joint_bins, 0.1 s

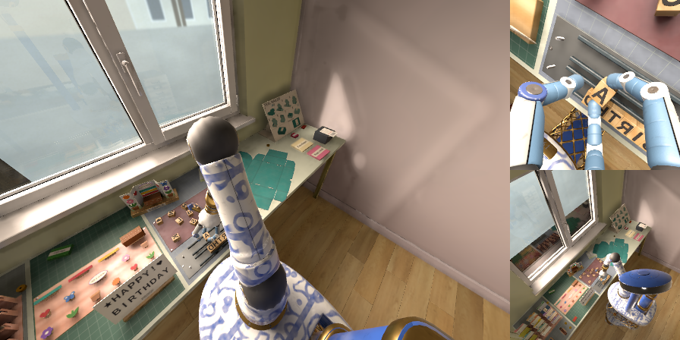R joints 14 28 -4 133 49 37 31, 381 6 827, 3 43 -90, -5 -90 -44, 33, tips 0 -24 146, 22 12 147, -22 11 147. Torso joints 508. Base. Head -46 44. Camera -3 92 1537, 50 -52 -69, -72 -69 0

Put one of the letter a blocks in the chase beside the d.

126 125 134 137 135 121 123 51 128 128 128 128 128 128 129 128 128 128 128 128 128 128 128
